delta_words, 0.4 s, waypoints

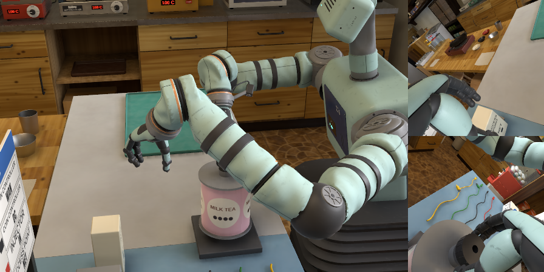R 45 553 952, -1 100 0, 8 0 -100, 47, tips 13 10 105, 18 69 105, 4 69 105. L -110 496 837, 8 99 15, 89 0 -46, 50, tips 13 -8 105, 18 -71 106, 4 -70 106. Base. Camera 776, -1 46 89, 100 1 0

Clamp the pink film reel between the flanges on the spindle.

R right 0 ccw 48 close 3t500503500i500497500m499497500 L near 1 open 1t500500500i500500500m500500500 B500500500
